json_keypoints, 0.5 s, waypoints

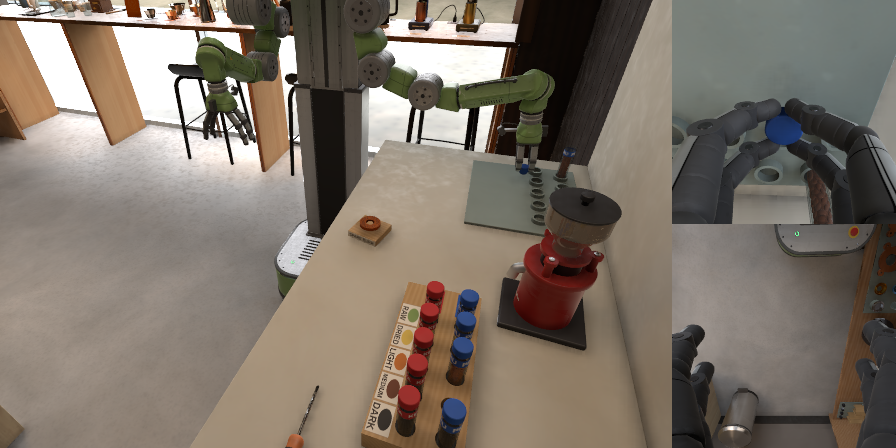R 338 -190 159, 0 0 -100, 0 100 0, 126, tips 18 -74 147, 18 74 147, -18 74 147, -18 -74 147. L 102 728 65, 0 12 -99, -100 -1 0, 2, tips 19 8 145, 18 -10 145, -18 -11 146, -18 10 146. Base. Camera 1352 567 711, -74 -29 -61, -34 94 -3
{"right": {"points": [338.5, -189.4, 279.4, 338.3, -262.7, 159.5, 338.3, -116.6, 159.3], "thumb": [18.4, -73.8, 146.7], "index": [18.4, 73.6, 146.7], "middle": [-18.4, 73.6, 146.7], "ring": [-18.4, -73.6, 146.7]}, "left": {"points": [101.7, 714.3, 184.6, 90.6, 728.2, 65.4, 112.7, 728.5, 65.4], "thumb": [19.3, 7.7, 145.1], "index": [18.4, -10.4, 145.2], "middle": [-18.4, -11.0, 145.5], "ring": [-18.4, 10.4, 145.6]}, "base": [0.0, 0.0, 0.000]}

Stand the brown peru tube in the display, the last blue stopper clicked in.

{"right": {"points": [338.5, -189.6, 279.3, 338.2, -262.8, 159.4, 338.2, -116.7, 159.3]}, "left": {"points": [73.4, 782.1, 277.2, 63.4, 795.7, 158.0, 83.4, 796.0, 158.0], "thumb": [18.7, 2.0, 142.9], "index": [18.4, -0.5, 141.2], "middle": [-18.4, 0.2, 141.3], "ring": [-18.4, -0.6, 141.4]}, "base": [-0.1, 0.0, 0.000]}
